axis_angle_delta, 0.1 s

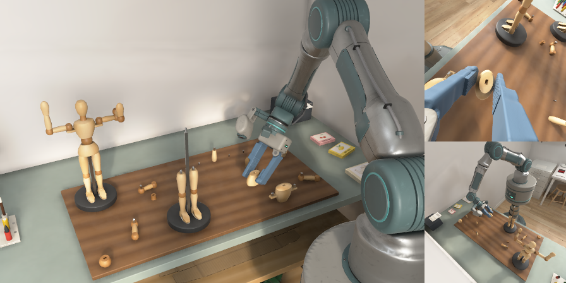R 561 103 72, -29 58 -76, 86 50 6, 34. Camera -488 466 844, 83 -20 -51, -23 -97 0

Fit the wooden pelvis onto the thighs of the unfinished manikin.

position: -0.2 0.8 1.5; rotation: 0.01 0.15 -0.99 0.5; gripper: 3.1
